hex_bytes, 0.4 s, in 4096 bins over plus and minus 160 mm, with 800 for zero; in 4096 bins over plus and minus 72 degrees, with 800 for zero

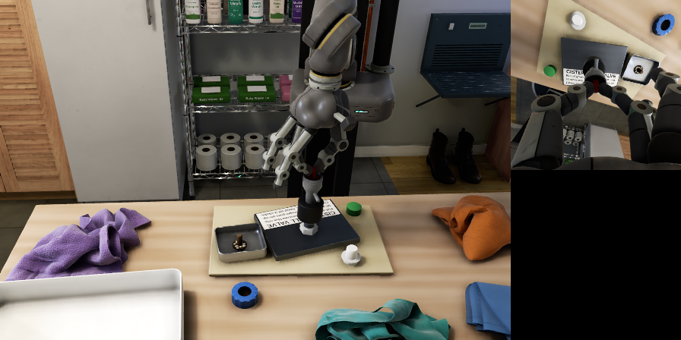R 125 549 869, -4 100 -2, -92 -5 -39, 5, tips 0 -14 174, 30 94 176, 0 13 176, -30 94 176. Camera 749, 0 54 84, 100 -1 0

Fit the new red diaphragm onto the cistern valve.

7FF7FC83A800800800FFF800800800800800800800800800800800800
